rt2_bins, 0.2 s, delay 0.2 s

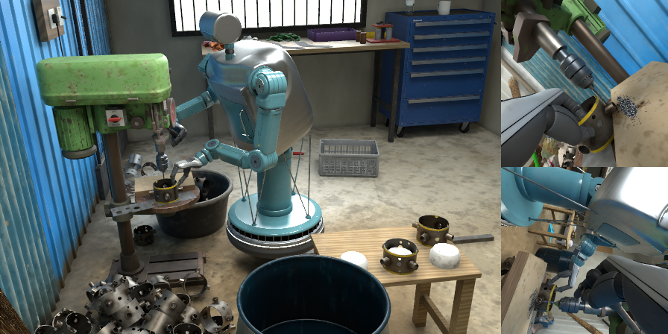R 367 -283 159, 68 58 -45, -49 81 31, 0, tips 13 53 119, 21 43 123, 3 49 126. L 454 -78 56, 48 -1 -88, -88 -2 -48, 1, tips 15 -39 124, 20 -54 125, 4 -55 125. Base. Camera 1140 1700 897, -47 -79 -38, -85 52 -4

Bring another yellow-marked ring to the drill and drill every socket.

0 129 127 128 128 128 128 255 128 128 128 128 128 128 128 128 128 128 128 128 128 128 128 255 128 128 128 128 128 128 128 128 128 128 128 128
